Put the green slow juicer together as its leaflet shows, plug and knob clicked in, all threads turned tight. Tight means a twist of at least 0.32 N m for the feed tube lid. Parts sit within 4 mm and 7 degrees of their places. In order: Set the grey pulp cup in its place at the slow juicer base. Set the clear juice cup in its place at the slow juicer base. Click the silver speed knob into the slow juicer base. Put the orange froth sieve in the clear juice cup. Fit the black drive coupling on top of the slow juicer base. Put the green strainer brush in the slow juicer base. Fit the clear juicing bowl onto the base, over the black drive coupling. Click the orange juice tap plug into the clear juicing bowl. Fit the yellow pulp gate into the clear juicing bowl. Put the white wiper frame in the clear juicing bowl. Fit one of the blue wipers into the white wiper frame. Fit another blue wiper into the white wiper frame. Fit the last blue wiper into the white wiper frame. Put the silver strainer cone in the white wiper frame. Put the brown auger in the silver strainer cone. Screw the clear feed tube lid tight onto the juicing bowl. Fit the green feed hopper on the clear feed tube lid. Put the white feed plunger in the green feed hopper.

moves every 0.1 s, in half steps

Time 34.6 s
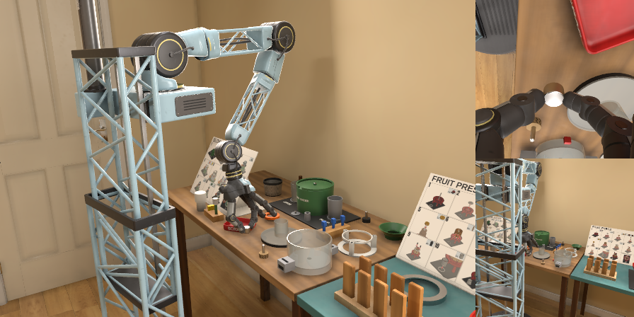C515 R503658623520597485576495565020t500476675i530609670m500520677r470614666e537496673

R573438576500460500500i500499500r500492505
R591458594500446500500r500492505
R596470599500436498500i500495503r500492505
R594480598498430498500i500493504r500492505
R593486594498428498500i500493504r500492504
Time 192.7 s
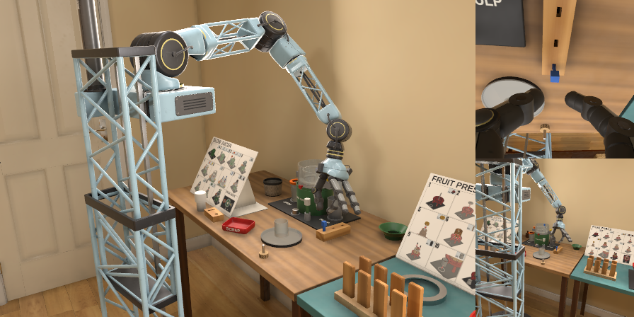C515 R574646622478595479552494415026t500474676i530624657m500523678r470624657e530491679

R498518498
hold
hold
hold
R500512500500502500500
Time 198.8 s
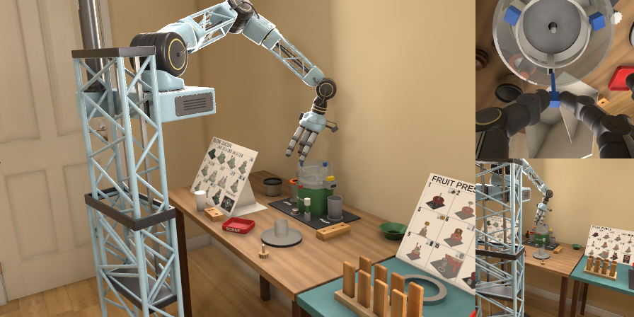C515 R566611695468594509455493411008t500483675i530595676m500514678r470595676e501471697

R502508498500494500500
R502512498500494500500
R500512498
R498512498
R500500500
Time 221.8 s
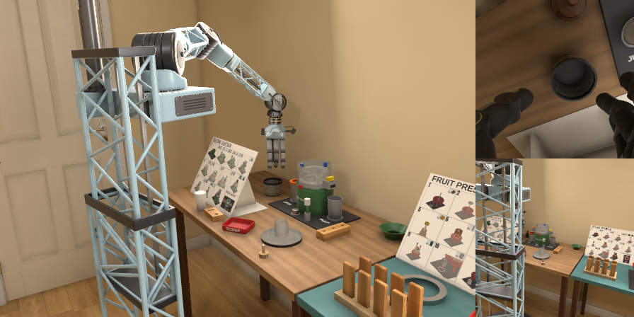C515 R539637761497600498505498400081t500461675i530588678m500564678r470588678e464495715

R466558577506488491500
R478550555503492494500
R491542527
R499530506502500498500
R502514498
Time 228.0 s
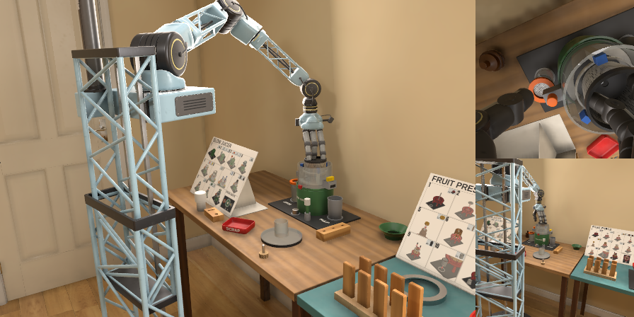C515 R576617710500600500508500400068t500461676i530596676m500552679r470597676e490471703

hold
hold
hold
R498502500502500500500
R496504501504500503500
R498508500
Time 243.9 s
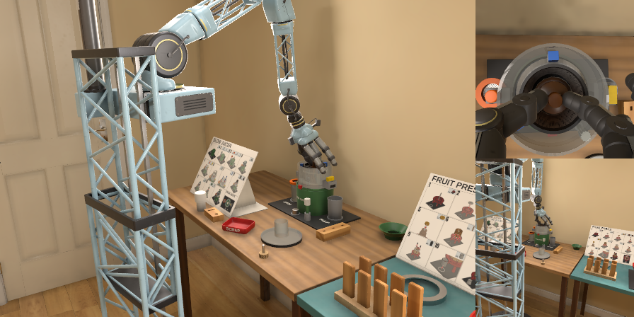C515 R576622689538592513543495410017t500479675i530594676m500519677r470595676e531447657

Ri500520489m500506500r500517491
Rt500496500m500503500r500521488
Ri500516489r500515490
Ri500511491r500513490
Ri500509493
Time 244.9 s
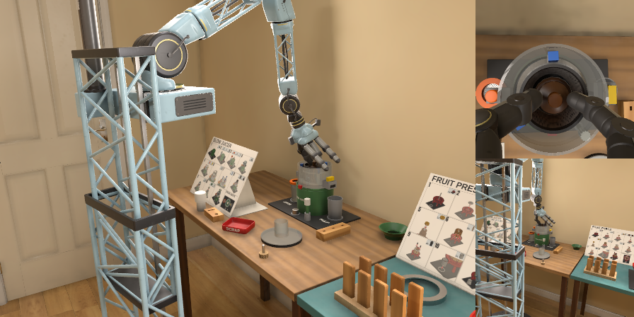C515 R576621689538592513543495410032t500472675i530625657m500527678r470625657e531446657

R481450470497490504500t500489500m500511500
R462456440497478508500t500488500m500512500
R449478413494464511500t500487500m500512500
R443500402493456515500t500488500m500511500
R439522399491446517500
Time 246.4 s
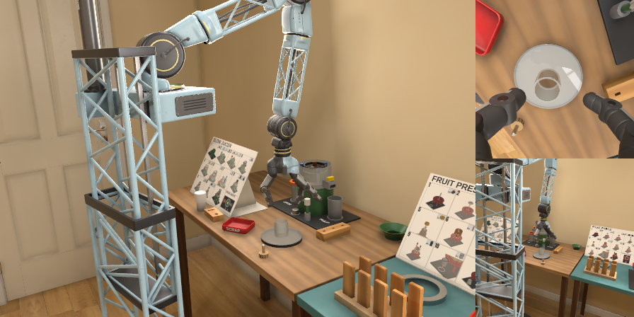C515 R536642628500600502600500504073t500451676i530625657m500547678r470625657e550458633

R484540477
R495528493
hold
hold
hold
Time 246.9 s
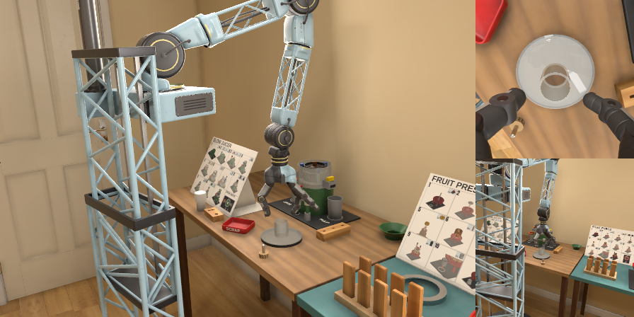C515 R534648625500600500600500507073t500451676i530625657m500547678r470625657e552465634

hold
R504518501498500500500t500502500m500498500
R504536499t500503500m500495500
R502552498t500511499i500497503m500483498r500497503
R500554498t500502500i500500499m500499500r500500499
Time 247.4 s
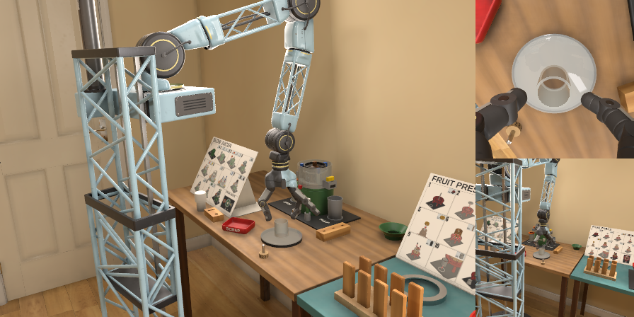C515 R535654625500600499600500507065t500454675i530624657m500542678r470624657e554471635

R500548498i500500499r500500499
R500536500i500502498r500502498
R500518500
hold
R500500500
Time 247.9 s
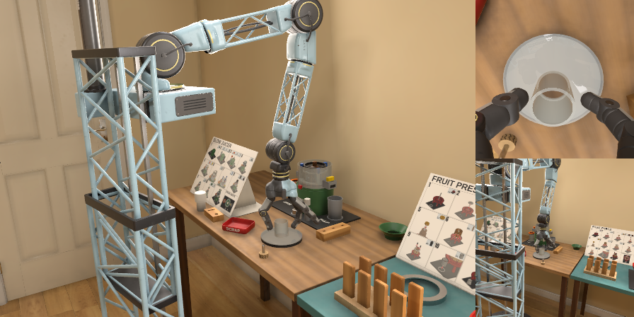C515 R535661624500600499600500507066t500454675i530625657m500544678r470625656e555479636

hold
hold
hold
R498498500t500501500m500499500
Rt500505500m500495500
R498500502
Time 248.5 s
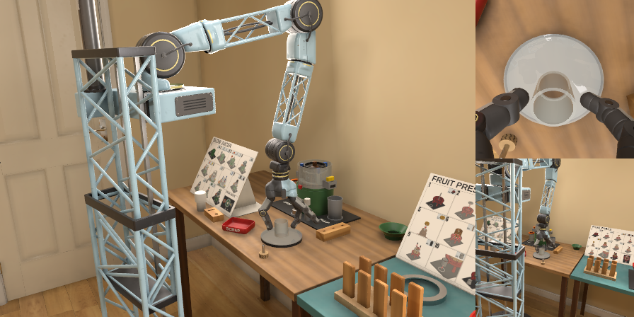C515 R535661624500600499600500507063t500456676i530625657m500542678r470625656e555479636

Rm500495500
Rt500505500m500495500
Rt500505500m500495500
Rm500495500
Rt500505500m500495500
Rt500499500m500495500
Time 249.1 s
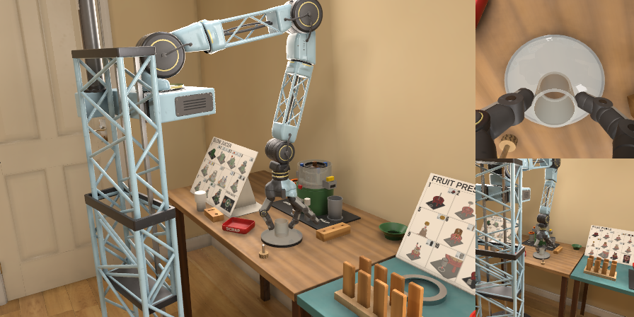C515 R535662625500600499600500507050t500462676i530625657m500535678r470625656e555479637

R500496500t500509498i500497503m500485496r500497503
R502478500t500520495i500493506m500470490r500493506
R503454505500498500500t500530490m500459482r500493506
R516422523500490500500i500492506m500460483r500493506
R528400546500482500500t500530490i500492506m500458483r500492506
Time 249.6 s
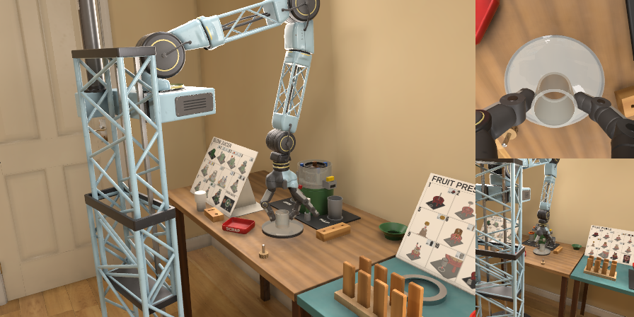C515 R537651627500600500599500511045t500464675i530617663m500533677r470618663e553471637

R539386562500474500500i500492506r500492506
R541382566500470500500i500492505r500492506
R543380567500466500500i500492505m500458482r500492505
R543382567500462500500i500492505r500493504
R544382569500456500500i500492505r500497502
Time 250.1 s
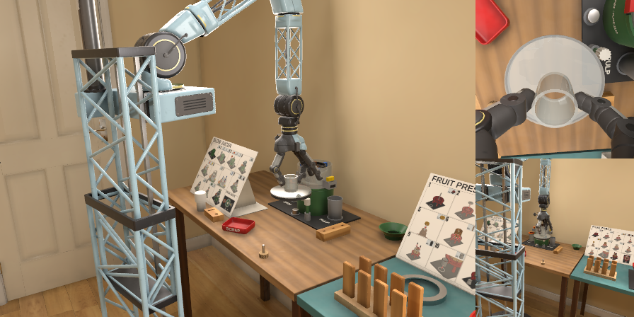C515 R547622644501600500592499539045t500465675i530605671m500533677r470605671e537440640

R546386571500454500500i500492505r500495502
R553400579500446500500i500494503r500495503
R557420588500438502500r500496502
R566448597500432500500i500499500r500496502
R569470602500432500500i500498500
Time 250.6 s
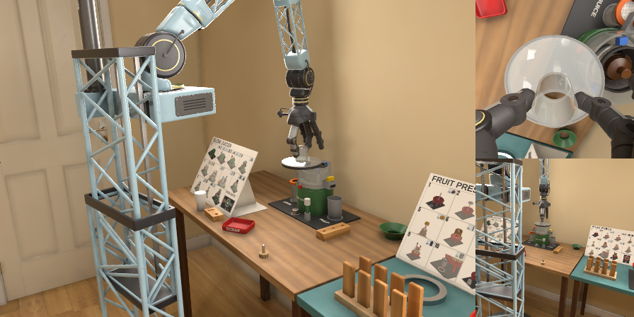C515 R561601665501600500560500580045t500465675i530598675m500533677r470600674e528425634

R570490608500434500500e535538498
R570502608500438500500i500497501r500497501e542552502
R563512599500450500500e541558510
R552518581502464498500
R530524548502482498500r500498501
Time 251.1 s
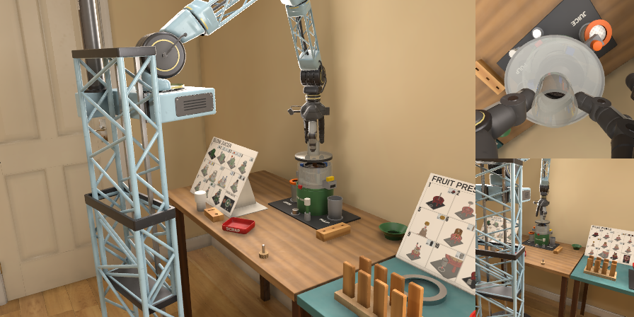C515 R576603689501600499521501598045t500465675i530595676m500533677r470596676e537437636

R513530519
R502522500
hold
R498500500
hold
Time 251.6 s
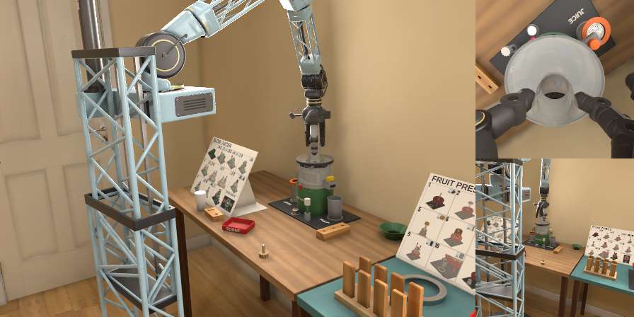C515 R577607690501600500520500598045t500465675i530595676m500533677r470595676e539441637

hold
R498500500
R498504498
R498508498502498500500
R498510498
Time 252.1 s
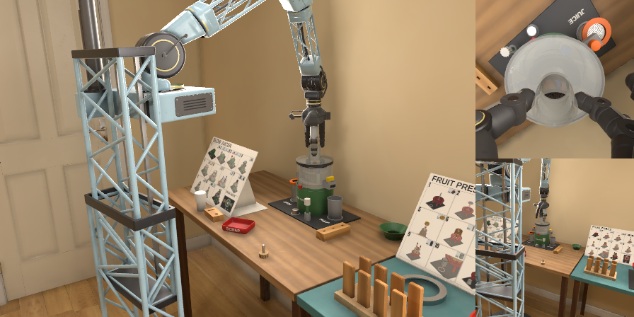C515 R576608690501600500519499598045t500465675i530595676m500533677r470595676e539442638

R498510498
R500510500
R500510502
R500510500
R500510498
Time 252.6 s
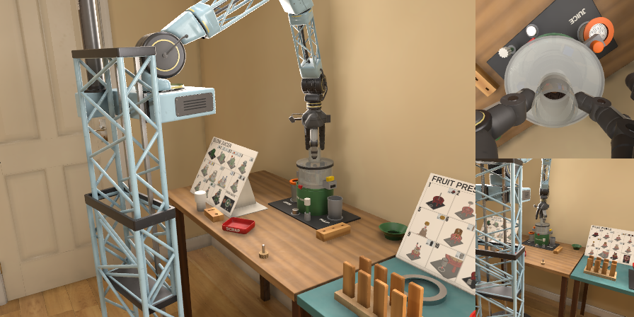C515 R577611689501600500519499598045t500465675i530595676m500533677r470595676e540444638

R500510502
R500498500
hold
hold
hold
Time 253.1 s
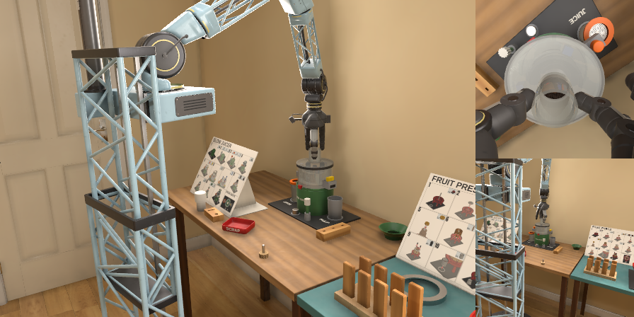C515 R577611689501600501519499598045t500465675i530595676m500533677r470595676e540444638

hold
hold
hold
hold
hold
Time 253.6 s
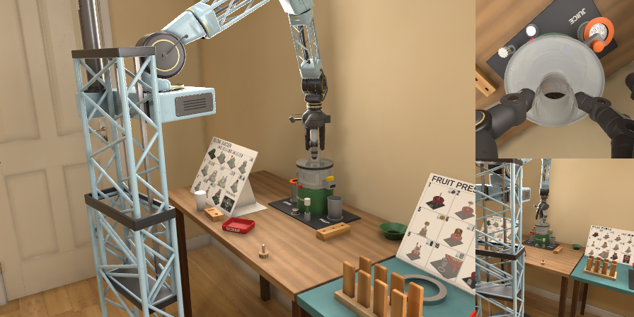C515 R577611689501600501519499598045t500465675i530595676m500533677r470595676e540444638

R498500502500516500500
R498500502500538500500
R498502502500554500500
R500502502500560500500
R500502502500560500500
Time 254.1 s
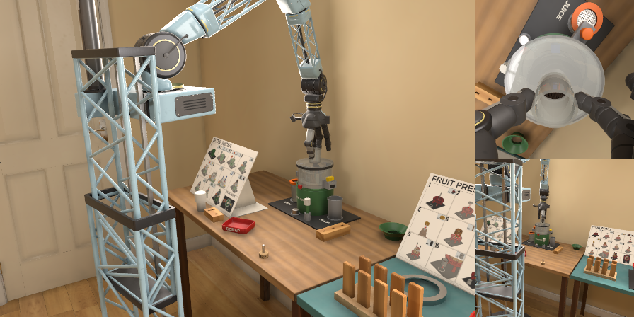C515 R577611689501600500553499585045t500465675i530595676m500533677r470595676e538443642

R500502502500560500500
R500502502500560500500
R500502500500560500500
R500502500500560500500
R500502500500560500500
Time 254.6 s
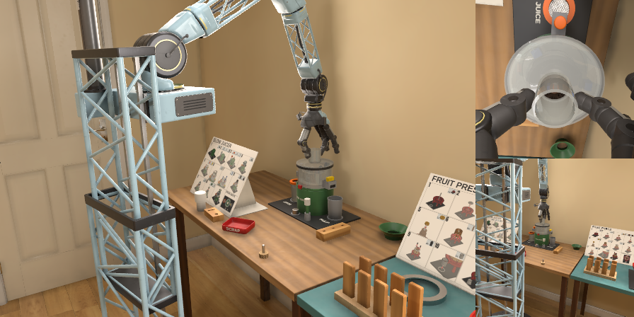C515 R577611689501600500588499547045t500465675i530595676m500533677r470595676e533442649

R500502502500560500500
R500502502500560500500
R500502502500560500500
R500502500500560500500
R500502500500560500500
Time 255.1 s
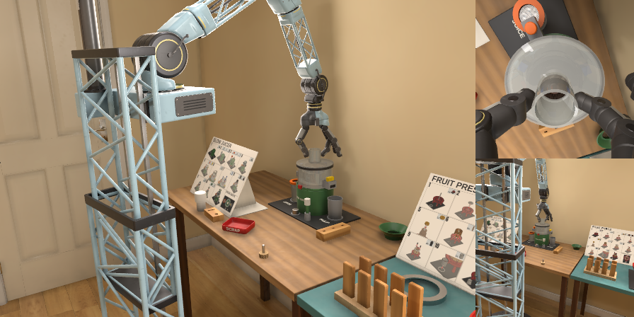C515 R577611690501600500600499496045t500465675i530595676m500533677r470595676e529442656

R500502500500560500500
R500500500500560500500
R500502500500560498500
R500502500500558498500
R500502500500558500500
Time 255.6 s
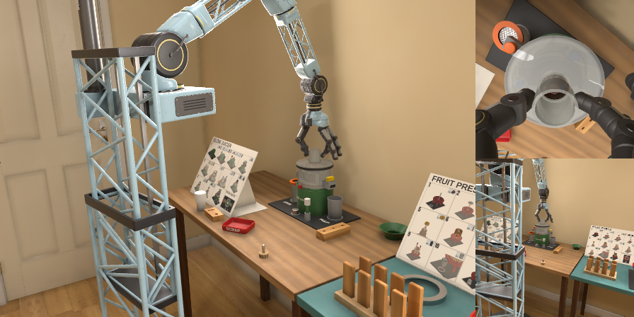C515 R577611690501600500585499447045t500465675i530595676m500533677r470595676e524443662

R500502500502560500500
R500500500500558500500
R500502500500546500500
R500502500500534500500
R500500500500526500500
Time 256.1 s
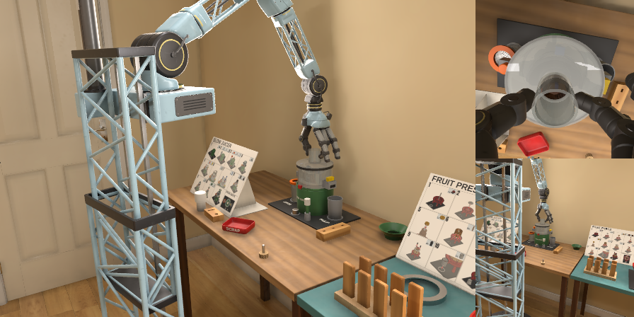C515 R577611690501600500557500418045t500465675i530595676m500533677r470595676e521444667

R500502500500526500500
R500502500500526500500
R500500500500526500500
R500502500500524500500
R500502500500526500500
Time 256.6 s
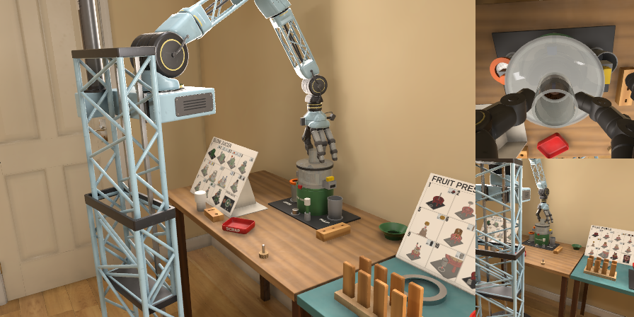C515 R577611690501600500537500407045t500465675i530595676m500533677r470595676e518444670

R500500500500526500500
R500502500500526500500
R500502500502524500500
R500502500502526500500
R500502500500526500500
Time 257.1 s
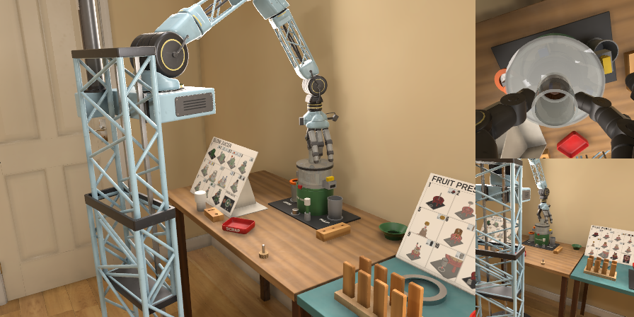C515 R577612689501600500516500401045t500465675i530595676m500533677r470595676e517445672

R500502500500526500500
R500502500500526500500
R500502500500526500500
R500502500500520500500
R500502502502514500500
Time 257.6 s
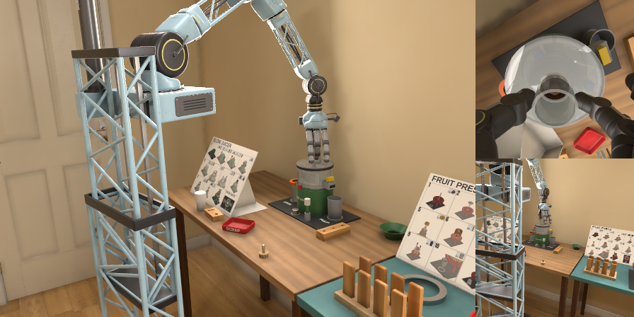C515 R577612689501600500497500400045t500465675i530595676m500533677r470595676e514446675

R498502502502512500500
R500498500500498500500
hold
hold
R500500500
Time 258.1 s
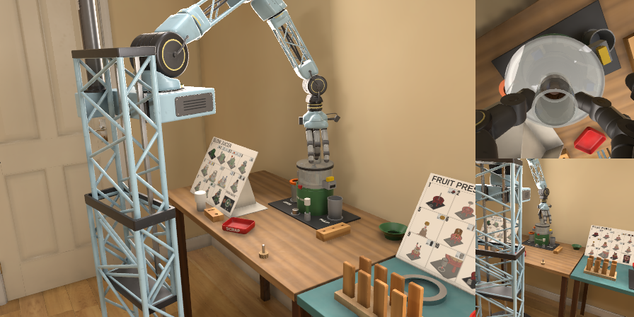C515 R577612689501600500498500400045t500465675i530595676m500533677r470595676e514446675

hold
R500500500500504500500
R500500500500516500500
R500500500500524500500
R500502500500520500500
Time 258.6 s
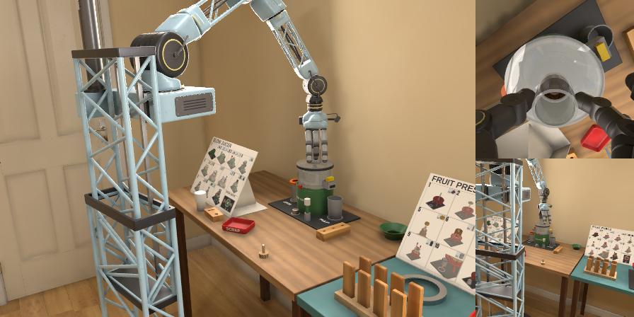C515 R577612689501600500488500401045t500465675i530595676m500533677r470595676e514447676

hold
hold
hold
hold
R497500504500498500500
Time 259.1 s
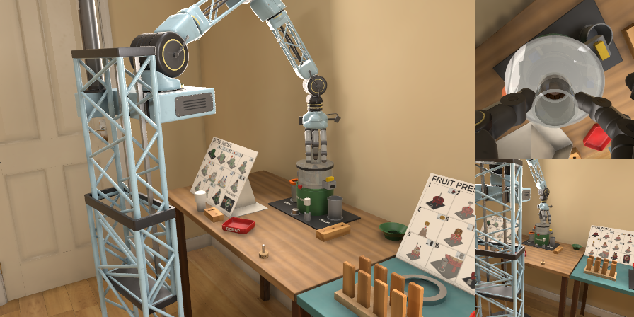C515 R577612689501600499487500401045t500465675i530595676m500533677r470595676e513447676

R495498507500494500500
R493498507500492500500
R495500505502494500500
R497500504
hold
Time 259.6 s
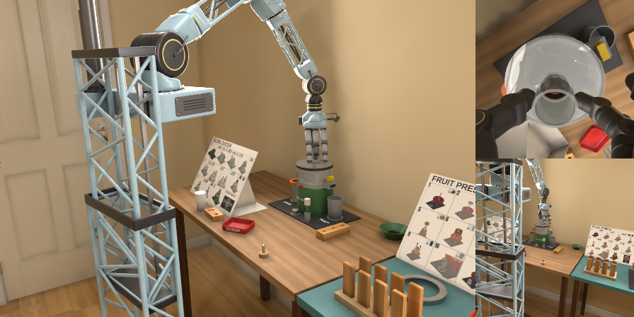C515 R577611690501600500492500400045t500465675i530595676m500533677r470595676e514446676

R497500504500500500500
hold
hold
R498500502
hold
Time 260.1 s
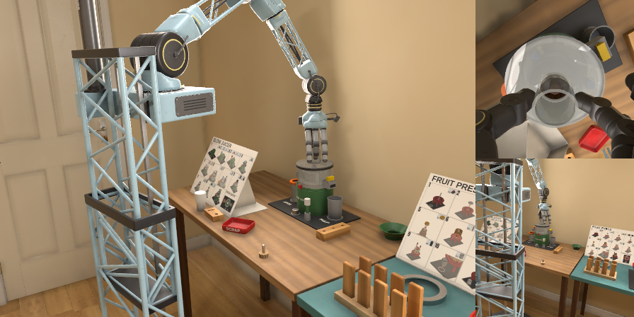C515 R577611690501600499493500400045t500465675i530595676m500533677r470595676e513447676

hold
hold
hold
Rt500476501i500496501m500516502r500499499
Rt500474501r500498500
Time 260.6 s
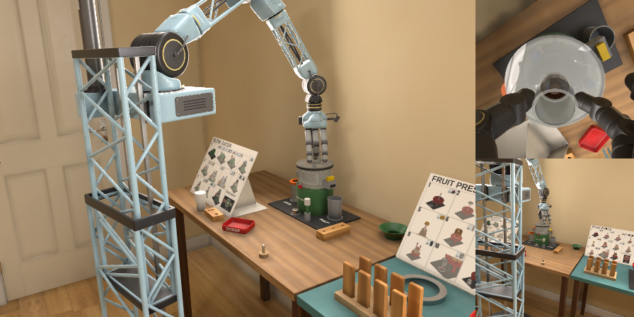C515 R577611690501600500493500400052t500461676i530593677m500536678r470594676e513446676

Rt500474501i500495501m500517502r500497500
Rt500474498i500495501m500517501r500494501
Rt500481499i500495501m500517500
R500500498i500495501m500517499r500494501
Rt500493500i500495501m500517498r500493501
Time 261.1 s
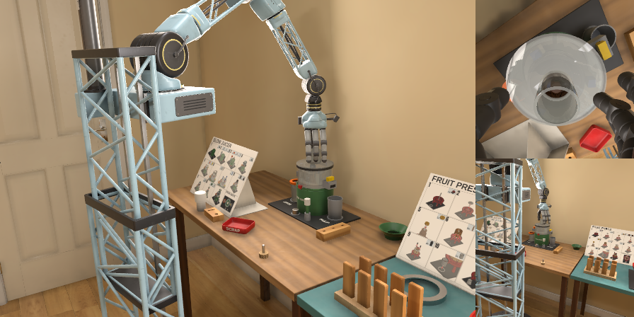C515 R576612690501600500492500400111t500429676i530585678m500563679r470586677e513446676

Ri500495500m500514498r500493501
Ri500495500m500509499r500493501
Ri500495500r500493501
Ri500494500r500494500
Ri500494500r500494500
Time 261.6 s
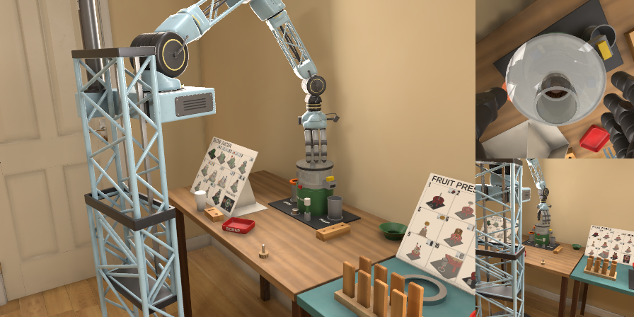C515 R576612690501600500492500400124t500427676i530577679m500574678r470576679e513446676

Ri500494500r500494500
Ri500494500r500494500
Ri500495500
hold
hold
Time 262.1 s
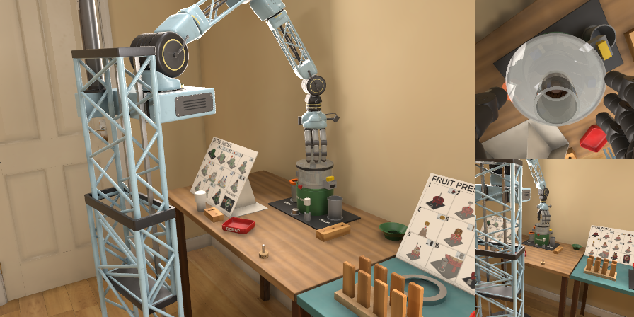C515 R576612690501600500492500400124t500427676i530569678m500574678r470569678e513446676

hold
hold
R500480500
R503458496
R518440479
R535442454
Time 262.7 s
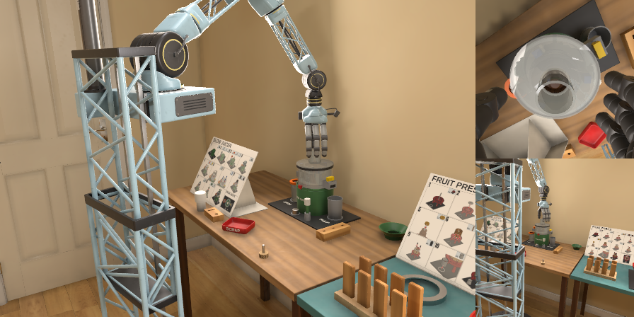C515 R577605689501600500492500400124t500427676i530569678m500574678r470569678e511442674

R560468426500498500500
R578502407
R581538399498496502500
R578556405
R573568412500496500500
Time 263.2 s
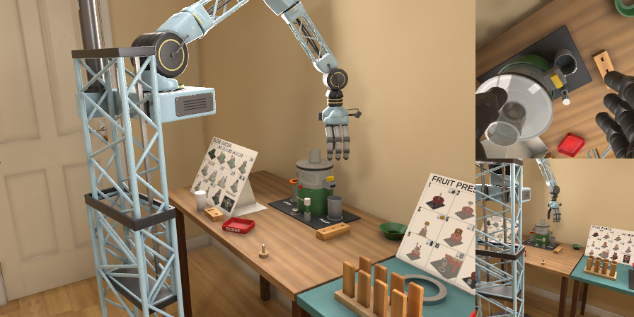C515 R595607667500600499495499400124t500427676i530569678m500574678r470569678e525445663

R573572412500496500500
R571576411500496500500
R571576411
R571574413500496498500
R571574413
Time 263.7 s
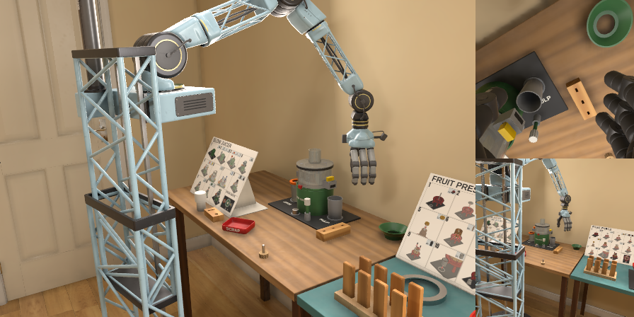C515 R613625646500600499498499400124t500427676i530569678m500574678r470569678e544463649

R571576413498496498500
R568578415
R568580419500498498500
R563578422500498498500
R553570432500498498500
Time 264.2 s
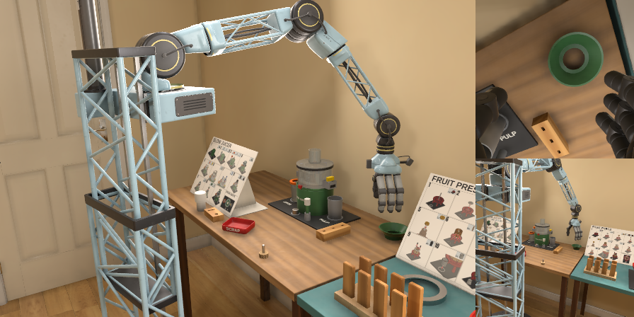C515 R630645625499600498500498400124t500427676i530569678m500574678r470569678e557486635

R542560449
R526548470
R510538488
R502522498
hold
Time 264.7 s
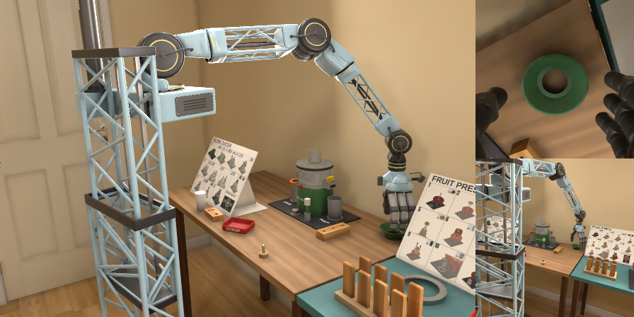C515 R636656617500600498501498400124t500427676i530569678m500574678r470569678e561500628

hold
hold
hold
R500516502
R498534502500498500500
